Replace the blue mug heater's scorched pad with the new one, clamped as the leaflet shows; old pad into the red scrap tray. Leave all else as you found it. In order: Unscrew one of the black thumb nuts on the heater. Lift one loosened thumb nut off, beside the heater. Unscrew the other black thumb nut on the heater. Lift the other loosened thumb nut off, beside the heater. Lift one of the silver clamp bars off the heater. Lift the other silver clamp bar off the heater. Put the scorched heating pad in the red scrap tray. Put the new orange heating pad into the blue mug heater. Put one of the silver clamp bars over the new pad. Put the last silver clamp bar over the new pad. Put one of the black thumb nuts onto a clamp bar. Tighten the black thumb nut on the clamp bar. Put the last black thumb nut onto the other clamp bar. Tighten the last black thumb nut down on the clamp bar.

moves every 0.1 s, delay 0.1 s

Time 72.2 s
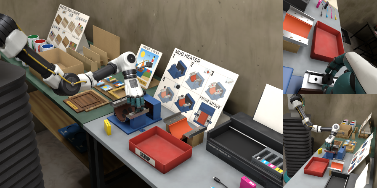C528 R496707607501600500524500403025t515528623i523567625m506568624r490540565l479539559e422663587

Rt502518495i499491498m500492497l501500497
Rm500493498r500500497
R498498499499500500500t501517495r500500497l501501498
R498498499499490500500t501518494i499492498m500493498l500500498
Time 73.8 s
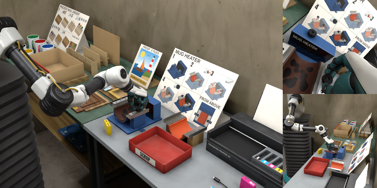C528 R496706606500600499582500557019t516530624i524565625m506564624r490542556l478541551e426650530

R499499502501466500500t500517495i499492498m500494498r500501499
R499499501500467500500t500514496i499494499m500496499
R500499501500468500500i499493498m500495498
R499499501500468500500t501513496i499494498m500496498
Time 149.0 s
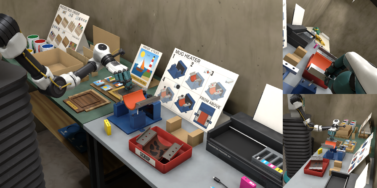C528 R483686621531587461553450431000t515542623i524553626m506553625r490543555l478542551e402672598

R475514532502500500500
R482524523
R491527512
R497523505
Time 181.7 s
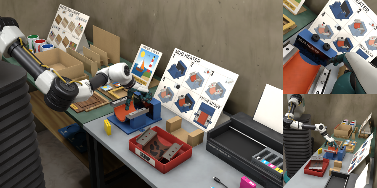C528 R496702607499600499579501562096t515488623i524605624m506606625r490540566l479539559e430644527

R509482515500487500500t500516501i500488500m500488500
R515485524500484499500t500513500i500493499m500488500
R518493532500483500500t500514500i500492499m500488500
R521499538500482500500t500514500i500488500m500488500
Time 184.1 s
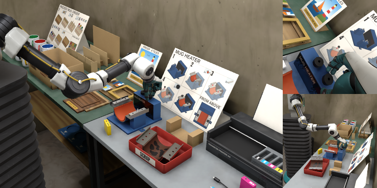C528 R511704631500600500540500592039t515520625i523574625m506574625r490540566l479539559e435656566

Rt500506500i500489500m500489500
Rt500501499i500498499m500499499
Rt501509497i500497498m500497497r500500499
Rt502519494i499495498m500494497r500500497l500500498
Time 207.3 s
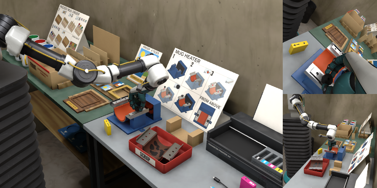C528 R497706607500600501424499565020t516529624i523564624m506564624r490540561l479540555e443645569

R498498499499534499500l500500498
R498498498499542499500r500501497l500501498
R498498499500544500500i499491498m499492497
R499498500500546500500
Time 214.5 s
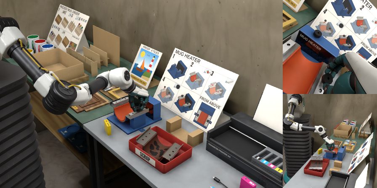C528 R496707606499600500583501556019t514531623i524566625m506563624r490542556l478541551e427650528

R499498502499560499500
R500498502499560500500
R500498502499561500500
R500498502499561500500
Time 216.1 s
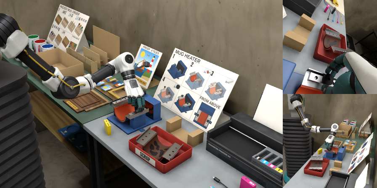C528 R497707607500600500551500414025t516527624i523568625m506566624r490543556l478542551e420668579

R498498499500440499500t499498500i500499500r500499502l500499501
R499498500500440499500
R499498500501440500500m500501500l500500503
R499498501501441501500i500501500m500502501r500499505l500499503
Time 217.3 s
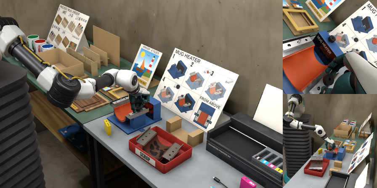C528 R496707606500600500543500590031t515524624i523569625m506569625r490541564l479539559e433640527

R499498500500467500500r500499501
R499498500500464500500
R499497501500459500500
R499498501500456500500t500503500i500498500m501498500
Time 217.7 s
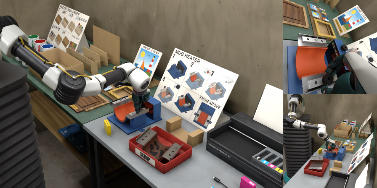C528 R497707606500600499498501600031t515524624i523569625m506569625r490540566l479539559e437642535

R499498501500455500500t500504499i500499500
R499499500499457500500t500502500
R498498501499461501500t500505499i500499500m500498499
R496498501499475501500t501512497i500495499m499495498r500500498l500501498
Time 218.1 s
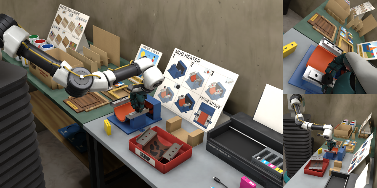C528 R497707606501600501441500581026t515527624i523568625m507568625r490540566l479539559e441647559

Rt502519495i499491498m499491497r500500497l501500497
Rt500502500i500501500m500500501r500500501l500500501
Rt501509498i500499500m500499500r500501500l501500500
R497498499t502516495i499494498m500496498r500501498l500501498
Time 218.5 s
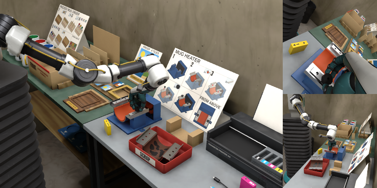C528 R497707607500600501424499565020t515529623i523565624m506563624r491540564l479539557e443645570

R497499499499504499500t503519494m500494497r500500497
R498499499499519499500t503519494i499492498m500492497r499500497
R498498499499534499500t503519494m500493498r499500497l500500498
R498498498499542500500l500501498
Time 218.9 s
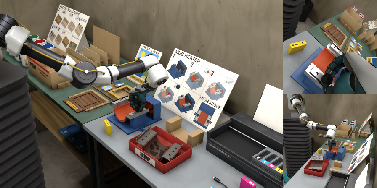C528 R497707607500600500431500572019t515530623i523565624m506563623r490540562l479540556e442646565

R498498498500545500500r500501497l500501498
R498499499500547500500r500501497l500501498
R497498500500544500500
R497498500501538499500t504518494r500501498l500501498
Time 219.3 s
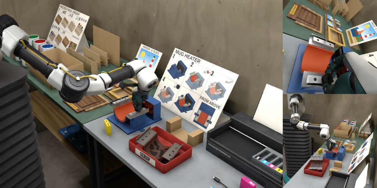C528 R497707606500600499484501599019t514530623i523565624m506563624r490541558l478541553e438644540

R497499501501535499500
R497499501500534499500
R497499501500533500500r500501499
R497499501501533500500
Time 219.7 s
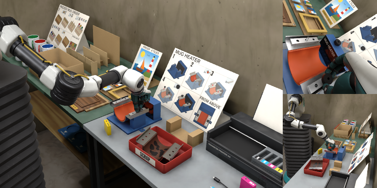C528 R497707606500600499534501594019t514530623i523565624m506563624r490542557l478542551e435639528

R498498502501534499500
R498498502500538499500
R498498502500545499500
R498498502500551499500
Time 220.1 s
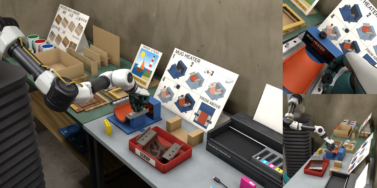C528 R496707606499600500573501568019t514530623i523565625m506563624r490543556l478542551e429646527

R499498502500556499500
R499498502500559499500
R499498502499560499500
R500498502499561500500
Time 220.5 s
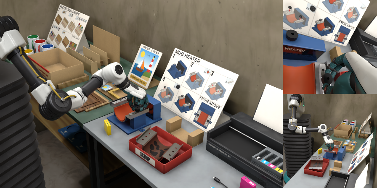C528 R496707606499600501600501500019t515530623i523565625m506563624r490543556l478542551e419666544

R500498502499561500500
R500498501499560499500
R500498501499560499500
R500498500499553499500t503512497i499495499m500495498
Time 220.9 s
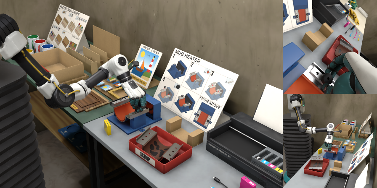C528 R496707606499600501567501426019t515530623i523565625m506563624r490543556l478542551e418670573

R500498500499533499500t501503500i500499500m500499500
R500498500499514499500t500499500i500501500m500501500
hold
hold
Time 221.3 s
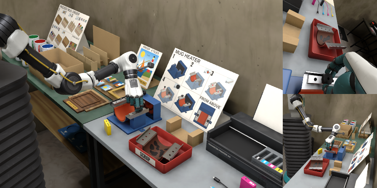C528 R496707607499600500524500403021t514529624i523566625m506564624r490543556l478542551e423664586

hold
Rm500499500
R499498500500499499500t501499500i500503500m500502500
R500498500500483500500
R500498499500461500500t501498500i500502500m500503500
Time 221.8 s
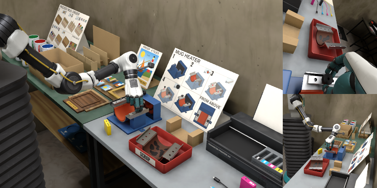C528 R496707607500600500523500403023t514528624i523567625m506565624r490543556l478542551e423664586

R499498498500446500500i500499500
R498498499500441499500i500498500
R498497499500441499500t500499500i500499500m500501500r500500503l501498502
R499498500500441500500t500499500
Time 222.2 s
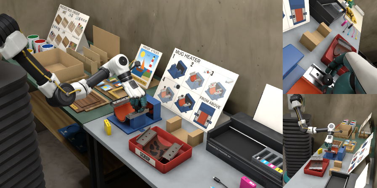C528 R496707606500600500578500437027t515526624i523568625m506568624r490543556l478542551e417671569

R499498500501440500500i500501500r500500503l501498502
R499498501501439500500i500502501m500501501r500500503l501498503
R498498501501442501500t500499501r500498505l500499505
R499498501501446501500m500501501r500498505
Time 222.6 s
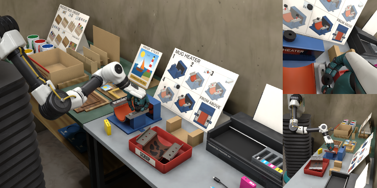C528 R496707606500600499599500516028t515525624i523568625m506569624r490542560l479539554e420663540

R500498501501452501500
R500498501501459500500r500500502l500500502
R500498500501464500500r500500502
R501498500501467501500
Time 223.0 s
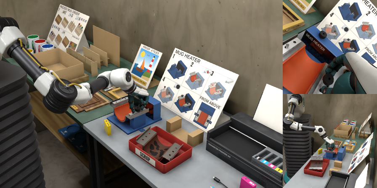C528 R496707606500600499566501575030t515524625i523569626m506570625r490541565l478539558e430645527

R501498500501468501500
R501497500501467501500
R500497500500467500500
R500498501500466500500
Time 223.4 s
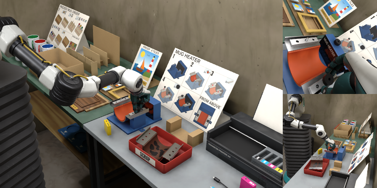C528 R496707606500600499525501597030t515524625i523569626m506570625r490541566l478539559e435639529

R499499501500461500500
R499498501500456500500t500502500i500498500m500499500
R499498501500455500500t500505499i500497499m500498499
R499498501500456500500t501512497i500494498m500495498r500500498l501501498
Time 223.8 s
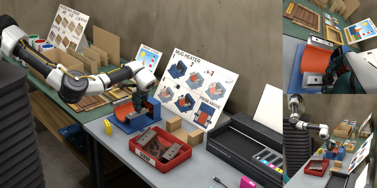C528 R497707606500600500473500596030t515524625i523569626m506569625r490541566l478539559e438645544

R498498500499458500500t501505499i500497499m500498499r500500499l501500500
R497498500499470500500t501510498i499494499m500495499r500500498l500500498
R496497500499485500500t501517495i499490498m500493498r500500497l500500497
Rl501500497
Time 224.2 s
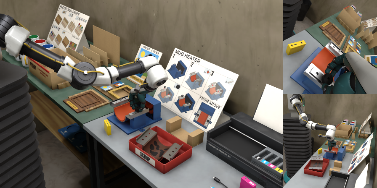C528 R497707607500600501427499568022t516529624i523566625m506566624r490541565l479539558e443645568

Rt500519494m500494498r500500497l501501498
Rt500520494i499492498r500500497l501501498
R498498500498502500500m500494498l500500498
R498498499499514500500r500500497l500500498
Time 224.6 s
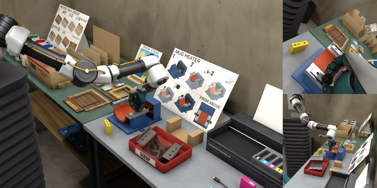C528 R497707607500600501424499565020t516529624i524564625m506564624r490541561l479540555e443645570

R498499499499530499500l500500498
R498498499499541499500
R498498499500545500500m499493498r499501498l500501499
R499498500501546500500
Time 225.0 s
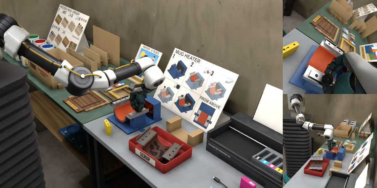C528 R497707606500600499450501587019t514530624i524564625m507564624r490540558l479540552e440647554

R498498500500544499500
R498498501500539499500t504519493i498491497r500501499l500501499
R499499501501536499500
R499499501501534500500
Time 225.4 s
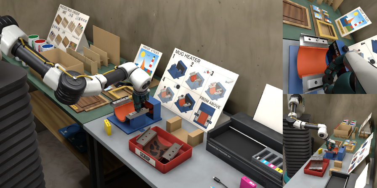C528 R496707606500600499507501600019t513531624i524564625m506565624r490541557l478541552e436641533

R499498501500533500500
R499498501500533499500t505519494m500493497r500501499
R499498501500534499500
R499498501500536499500
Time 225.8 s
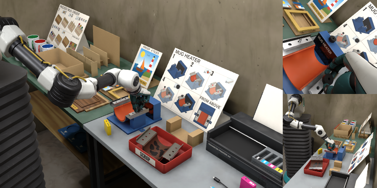C528 R496707606499600500551501586019t513531624i524564625m505564624r490542556l478542551e433640526

R499498501499542499500
R499498501499549499500
R500498501500555499500
R500498501499558499500
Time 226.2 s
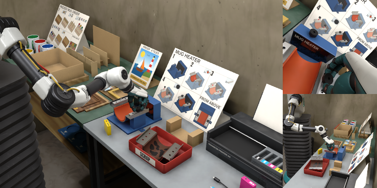C528 R496707606499600500590501545019t514531624i524565625m505565624r490543556l478542551e424654531

R500498501499560499500
R500498501499560500500
R500498500499561500500
R500498500498560500500
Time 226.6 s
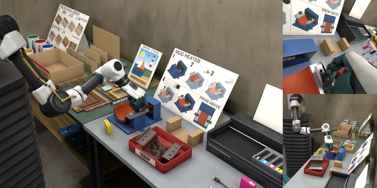C528 R496707606500600502594501465019t515531624i524565625m505564624r490543556l478542551e417670557

R500498500498560500500
R500498500498558500500t503515495i498492498m500495498
R499497500498540500500t501506498i499497499m500498499
R499497499498518500500t500499500i500501500m500501500
